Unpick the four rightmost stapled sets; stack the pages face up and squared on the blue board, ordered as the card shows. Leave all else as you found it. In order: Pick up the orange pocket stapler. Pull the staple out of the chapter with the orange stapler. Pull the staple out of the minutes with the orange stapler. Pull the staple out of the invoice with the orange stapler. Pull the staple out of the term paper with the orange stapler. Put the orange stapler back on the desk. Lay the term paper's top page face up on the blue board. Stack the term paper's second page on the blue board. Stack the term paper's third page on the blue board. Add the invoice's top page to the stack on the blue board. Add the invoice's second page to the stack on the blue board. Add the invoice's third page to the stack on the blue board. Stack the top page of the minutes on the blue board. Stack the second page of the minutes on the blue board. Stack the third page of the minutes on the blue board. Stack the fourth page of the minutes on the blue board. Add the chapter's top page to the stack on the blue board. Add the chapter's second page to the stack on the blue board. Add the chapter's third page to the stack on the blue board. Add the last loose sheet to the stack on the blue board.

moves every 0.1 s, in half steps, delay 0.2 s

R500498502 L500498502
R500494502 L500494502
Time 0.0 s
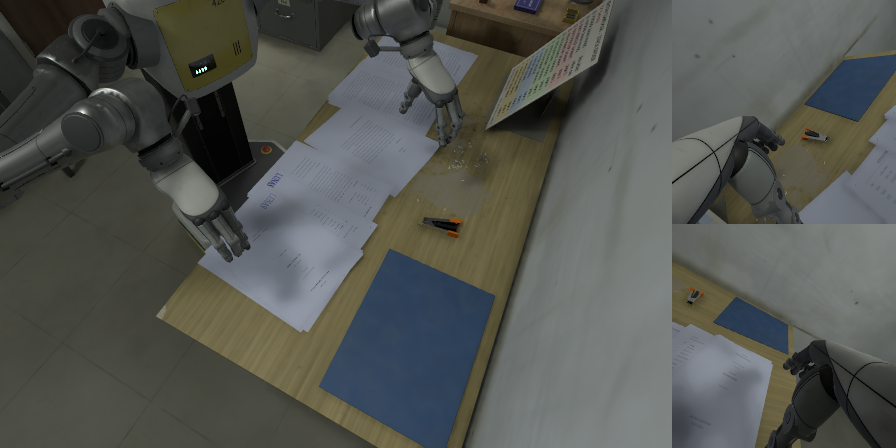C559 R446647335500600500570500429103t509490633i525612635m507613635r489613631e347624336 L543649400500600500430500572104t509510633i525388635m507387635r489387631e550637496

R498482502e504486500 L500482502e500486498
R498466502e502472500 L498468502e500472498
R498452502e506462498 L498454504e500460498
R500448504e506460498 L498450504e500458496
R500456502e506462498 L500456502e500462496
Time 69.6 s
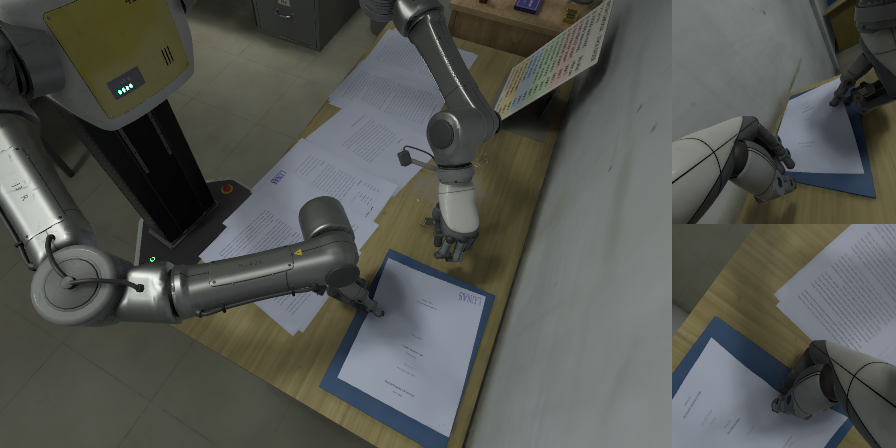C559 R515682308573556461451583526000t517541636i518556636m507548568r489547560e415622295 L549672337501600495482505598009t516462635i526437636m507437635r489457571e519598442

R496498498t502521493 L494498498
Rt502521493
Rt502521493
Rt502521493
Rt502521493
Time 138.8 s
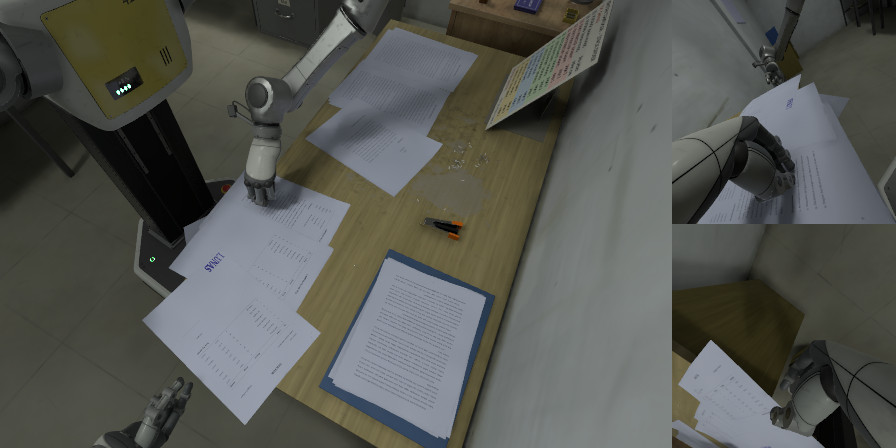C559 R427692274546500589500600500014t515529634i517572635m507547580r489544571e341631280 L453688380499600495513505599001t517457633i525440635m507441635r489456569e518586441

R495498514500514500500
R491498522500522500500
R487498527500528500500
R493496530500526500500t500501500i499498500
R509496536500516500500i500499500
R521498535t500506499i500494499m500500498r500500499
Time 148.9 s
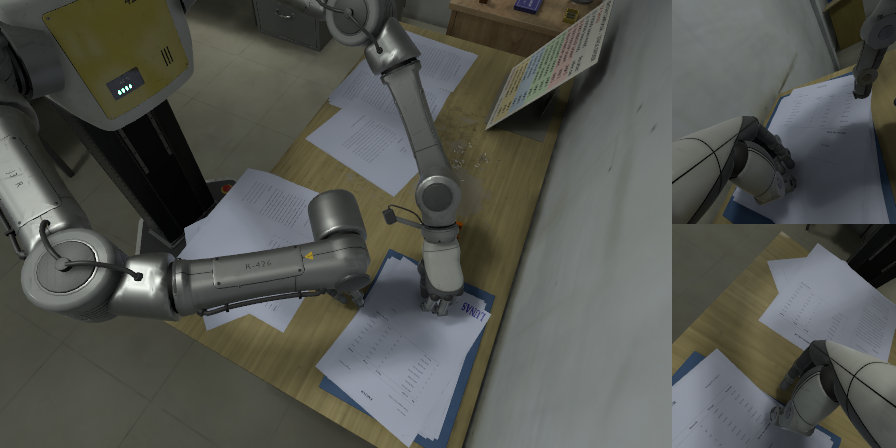C559 R504679312553579468432562540014t515529634i517573636m507547580r489543571e418613295 L543687316501600495481506598008t517462634i526437635m507437635r489456571e507597414

R498498504
hold
R500498502
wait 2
R475502465502498502500 L498490506
R449508430502496502500 L498476508t499504501
R436512410502494502500 L501452514t500502500
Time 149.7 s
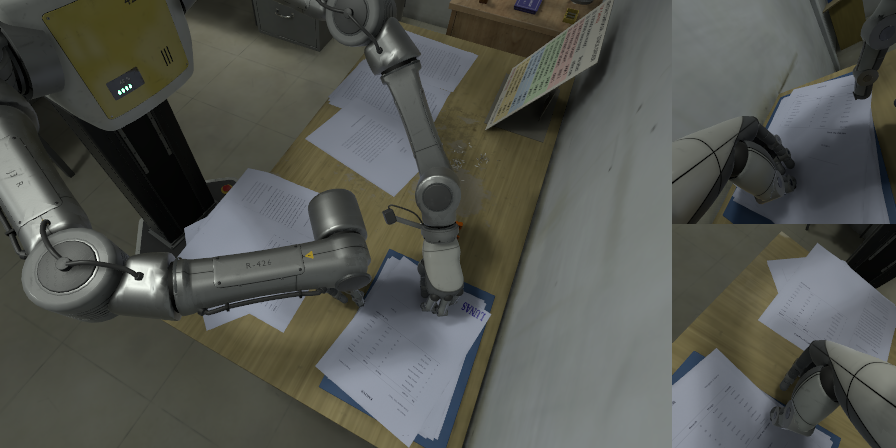C559 R504679312553579468432562540014t515529634i517573636m507547580r489543571e418613295 L543687316501600495481506598008t517462634i526437635m507437635r489456571e507597413

R439512412502494504500 L503434526t500498500
R453520424502494504500 L512442554t501497499
R472528437500496502500 L519460575
R494522456 L525472585
R507506472 L523476581
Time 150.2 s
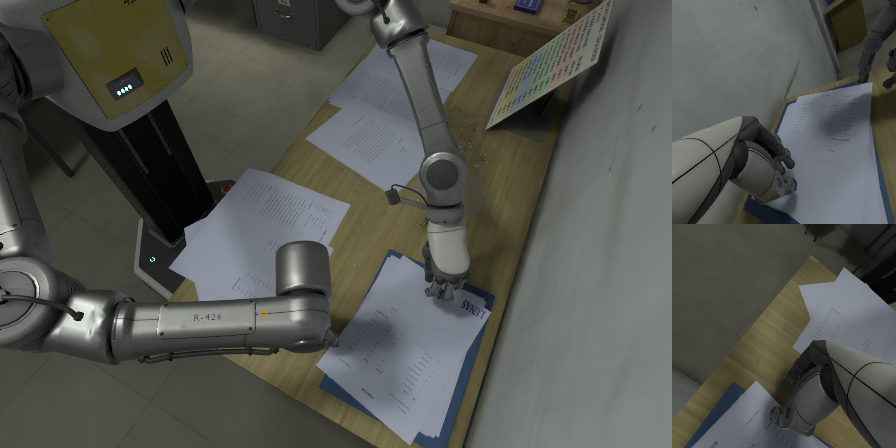C559 R491682292552581473429559538014t515529634i517573636m507547580r489543571e403613285 L545676322502600494481506598010t516463635i526437635m507437635r489456571e510585420

R511498480 L514484551
R511496482 L503492520
R511498480
R511498480
R506498488
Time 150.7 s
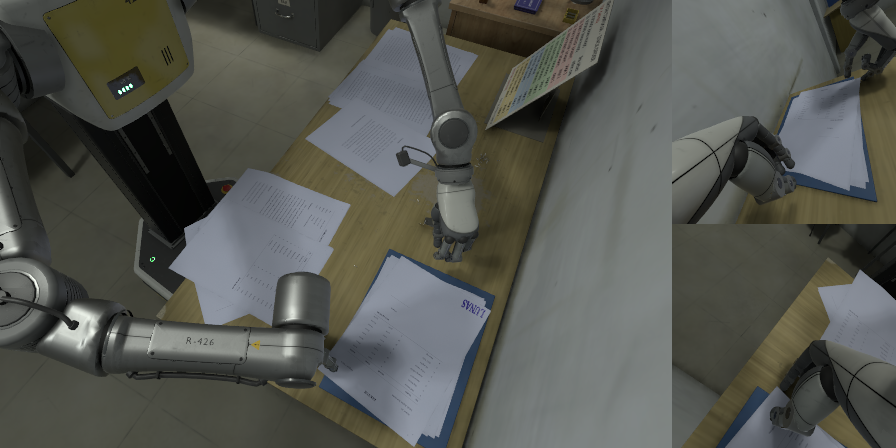C559 R492685283552581473428559537014t515529634i517573636m507547580r489543571e403614285 L549671336502600494482506598009t516462634i526437635m507437635r489456571e515578433

hold
R498498502
hold
hold
hold
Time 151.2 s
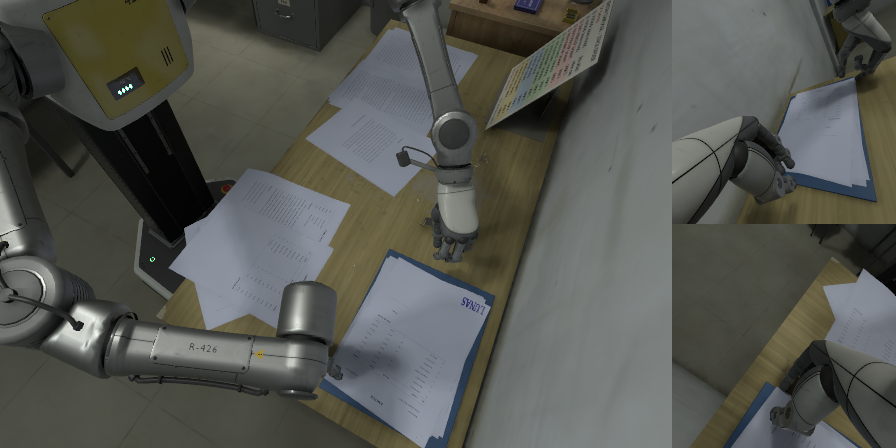C559 R493686280552581473428559537014t515529634i517573636m507547580r489543571e405614286 L549671336501600495482506598009t516462634i526437635m507437635r489456571e515578433

hold
L500498504
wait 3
R496494502
R494490504
R498492502
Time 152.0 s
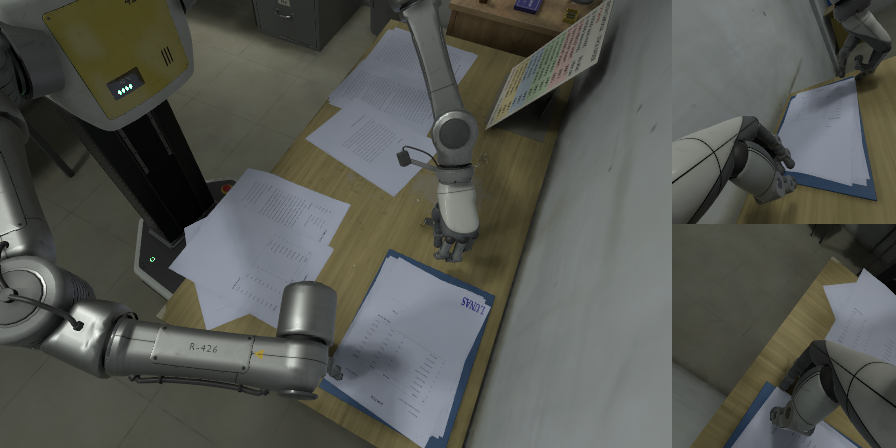C559 R493686280552581473428559537014t515529634i517573636m507547580r489543571e405614286 L549671336501600495482506598009t516462634i526437635m507437635r489456571e515578433

R504496498 L498496504
R508498496
R508498492 L498498502
R508496490
R508496490
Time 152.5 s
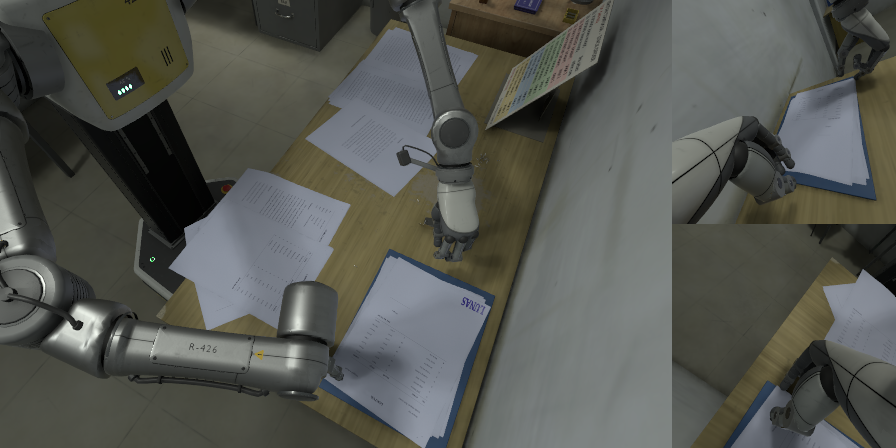C559 R494685280552581473428559537014t515529634i517573636m507547580r489543571e406614286 L549671337501600495482506598009t516462634i526437635m507437635r489456571e515578434

R508498492
R508498492i500498499
R506498494
R500496500
R486490511
